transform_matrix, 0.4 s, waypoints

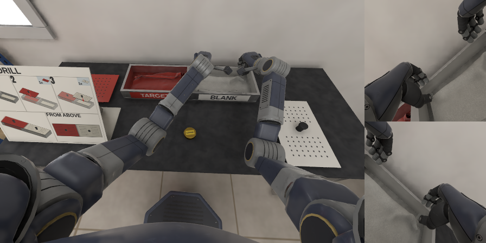R 744 -235 83, 39 3 -92, 90 22 39, 26, tips 15 26 124, 21 67 125, 4 67 125, -13 67 122, -27 69 109. L 734 -50 82, 39 0 -92, -92 11 -38, 26, tips 15 -26 125, 21 -66 125, 4 -67 126, -13 -67 122, -28 -69 109. Base. Head 5 57. Camera 104 5 573, 53 5 -84, 9 -100 0
right matrix: -0.209 0.896 0.392 0.744 0.976 0.215 0.028 -0.235 -0.059 0.389 -0.919 0.083; gripper: 0.026; thumb: 0.015 0.026 0.124; index: 0.021 0.067 0.125; middle: 0.004 0.067 0.125; ring: -0.013 0.067 0.122; little: -0.027 0.069 0.109
left matrix: -0.104 -0.916 0.387 0.734 -0.993 0.114 0.003 -0.050 -0.047 -0.385 -0.922 0.082; gripper: 0.026; thumb: 0.015 -0.026 0.125; index: 0.021 -0.066 0.125; middle: 0.004 -0.067 0.126; ring: -0.013 -0.067 0.122; little: -0.028 -0.069 0.109
base: 0.000 0.000 0.000
head: 0.087 1.002

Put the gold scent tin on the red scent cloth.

right matrix: -0.211 0.908 0.363 0.739 0.976 0.216 0.028 -0.235 -0.053 0.360 -0.931 0.120; gripper: 0.025; thumb: 0.015 0.027 0.124; middle: 0.004 0.066 0.125; ring: -0.013 0.066 0.122
left matrix: -0.243 -0.929 0.278 0.667 -0.969 0.248 -0.016 -0.035 -0.054 -0.273 -0.960 0.117; gripper: 0.070; thumb: 0.015 -0.005 0.125; index: 0.021 -0.089 0.126; middle: 0.004 -0.090 0.126; ring: -0.013 -0.089 0.122; little: -0.028 -0.091 0.108
